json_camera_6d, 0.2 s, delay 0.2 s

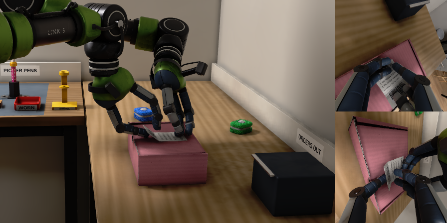R -39 31 1070, 63 71 31, 76 -65 -6, 12, tips 0 -15 145, 12 14 147, -12 13 146. L 29 37 1074, 22 95 -21, -40 -11 -91, 2, tips 0 11 146, 12 -10 146, -12 -6 144. Base. Camera 410, 4 -96 -27
{"right": {"position": [-0.039, 0.031, 1.070], "rotation": [-0.155, -0.274, 0.949, 0.760, -0.647, -0.063], "gripper": 0.012, "thumb": [0.000, -0.015, 0.145], "index": [0.012, 0.014, 0.147], "middle": [-0.012, 0.013, 0.146]}, "left": {"position": [0.029, 0.037, 1.074], "rotation": [0.892, -0.281, -0.354, -0.396, -0.112, -0.911], "gripper": 0.002, "thumb": [0.000, 0.011, 0.146], "index": [0.012, -0.010, 0.146], "middle": [-0.012, -0.006, 0.144]}, "base": [0.000, 0.000, 0.000]}

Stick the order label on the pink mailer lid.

{"right": {"position": [-0.052, 0.030, 1.068], "rotation": [-0.155, -0.274, 0.949, 0.761, -0.646, -0.062], "gripper": 0.020, "thumb": [0.000, -0.021, 0.145], "index": [0.012, 0.016, 0.147], "middle": [-0.012, 0.015, 0.147]}, "left": {"position": [0.028, 0.041, 1.075], "rotation": [0.893, -0.279, -0.354, -0.396, -0.112, -0.912], "gripper": 0.011, "thumb": [0.000, 0.011, 0.146], "index": [0.012, -0.009, 0.146], "middle": [-0.012, -0.024, 0.151]}, "base": [0.000, 0.000, 0.000]}
